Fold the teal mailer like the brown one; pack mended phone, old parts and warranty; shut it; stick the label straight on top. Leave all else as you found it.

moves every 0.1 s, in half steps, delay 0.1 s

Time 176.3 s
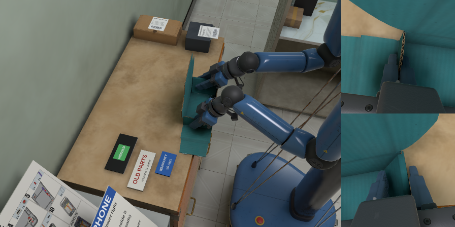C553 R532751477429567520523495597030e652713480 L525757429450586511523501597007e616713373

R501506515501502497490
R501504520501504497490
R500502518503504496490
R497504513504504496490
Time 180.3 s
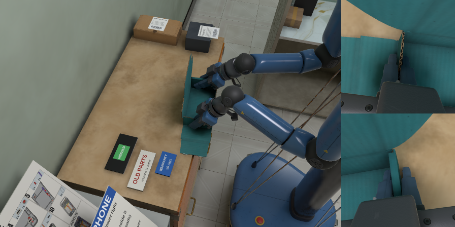C553 R530755479429569517518495598016e650713479 L525757429450586511522501597007e616713374

hold
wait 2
R496514504
R502504504504502503490 L501524497
R502502504 L501514497
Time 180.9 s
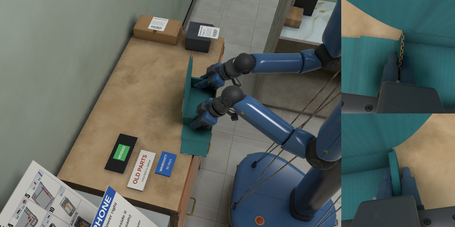C553 R530755479430569517519495598015e651713480 L525757429449586511523501597007e616713373

L501502497502502495519
L501500497
hold
R500502504
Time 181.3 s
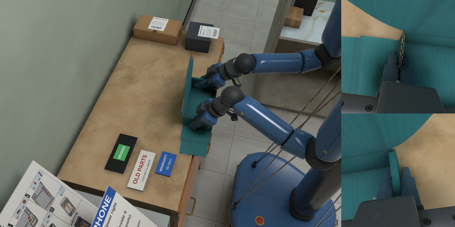C553 R530755479429569517519495598014e651713480 L524757429450586511523500597014e617713373

hold
hold
L500500500
L504488498
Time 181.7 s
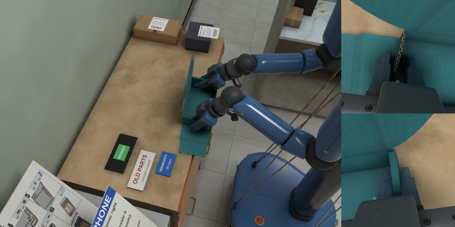C553 R531754479429568517519495598014e652713480 L525757429451587512524500597026e616713373

L507478496
L508474498
L508472498
L505472497
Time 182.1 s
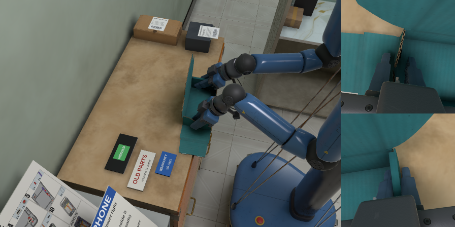C553 R531754479429568517519495598014e652713480 L526752428452587512524499597026e617713372

L505472497
L505472497
L507474496499500498495
L509474491505498493500
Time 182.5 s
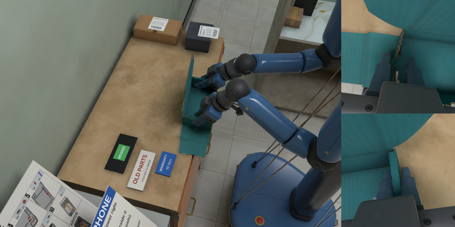C553 R531754479429568517519495598014e652713480 L528745427452587512524500597026e617713372

L511476486512496487500
L512488474520492477500
L510496466526490467493
L509498464530490462500
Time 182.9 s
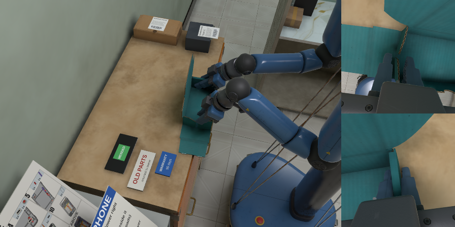C553 R531754479429568517519495598014e652713480 L531741423463591521518485597015e617713373

L510496466530490462500
L511496463531490464500
L509500460532490466495
L504508446536490473500
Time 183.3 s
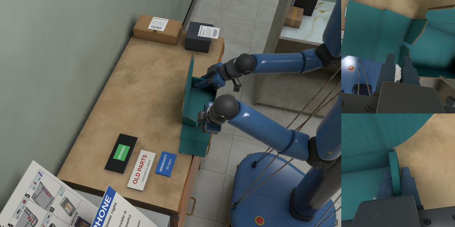C553 R531754479429568517519495598014e652713480 L533740414487590542503458591009e614713375

L500520433538488481492
L495532422537488493500
L491540420536488500500
L491550428533488504500
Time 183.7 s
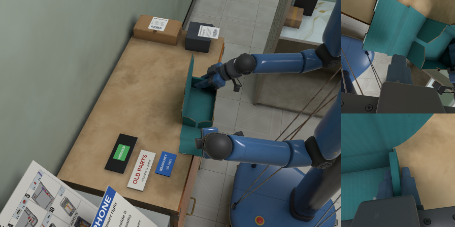C553 R531754479429568517519495598014e652713480 L533745399491575565491434575000e615713375

L491560446527490504500
L495570476517494503500
L496570502507498501500
L499544507
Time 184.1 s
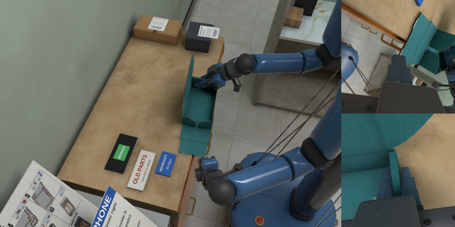C553 R531754479429568517519495598014e652713480 L531759390486561578488421560000e613713374

L499514503498500501500
hold
hold
L502500517
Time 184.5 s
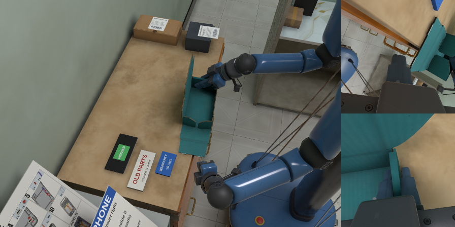C553 R531754479429568517519495598014e652713480 L531763390485562577489421560000e613713374

L504500534
L505498540
L503494537
L495468521504500500500
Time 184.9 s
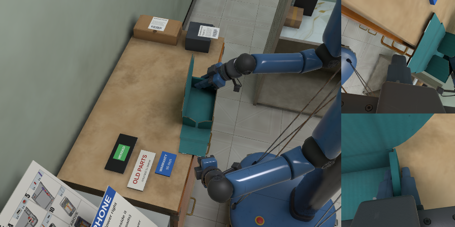C553 R531754479429568517519495598014e652713480 L532763397485562577488421561000e616713375

L486444507507500501500
R499504503 L464446505507504501500
L448458508505508502500
L447460520505512502500
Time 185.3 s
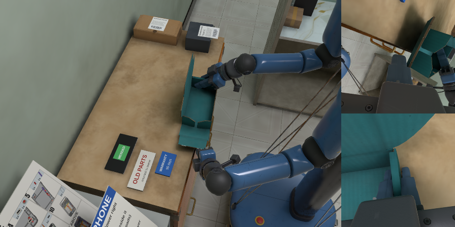C553 R531754479429568518520495598014e651713480 L527752400487558580490419558000e609713373

L456460533504514500513
L468462543505516506500
L481464552507522514540
L494474559507528523535
